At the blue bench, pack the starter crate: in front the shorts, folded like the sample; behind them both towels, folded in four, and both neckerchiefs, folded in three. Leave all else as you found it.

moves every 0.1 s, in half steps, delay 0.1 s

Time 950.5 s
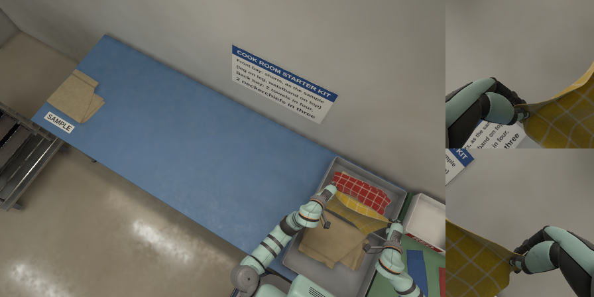C570 R656823291527584547541446573000t515539603i518545606m504532602e674825194 L602823325535584541445554436000t513462604i519458605m504465604e565870292

hold
hold
hold
hold
hold
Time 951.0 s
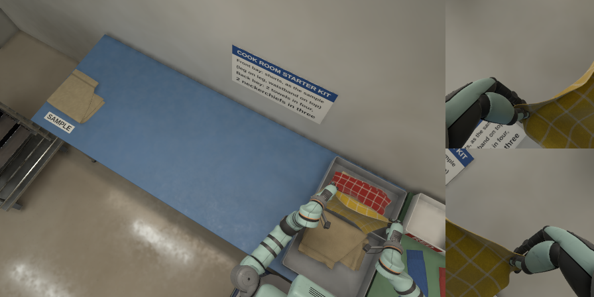C570 R655823291527584547541446573000t515539603i518545606m504532602e674825194 L602823325535584541445554436000t513462604i519458605m504465604e565870292

R506496503 L504496503
R515496510 L513496508502500500500e476500523
R524498516500500498500 L522498514e472498526
R531500521 L527500518504498501500
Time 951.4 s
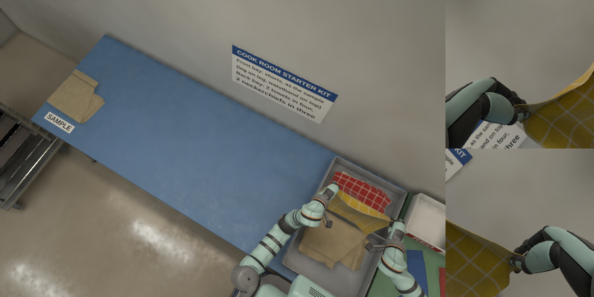C570 R658823292527584547541446573000t515539603i518545606m504532602e674826195 L604823326534584542445554437000t513462604i519458605m504465604e563870294

R535500522502500498500 L531500519504498501500
R535500522 L531500519504500501500
R535498522502500498500 L531500519504500501500
R533500521 L529500521504500503500
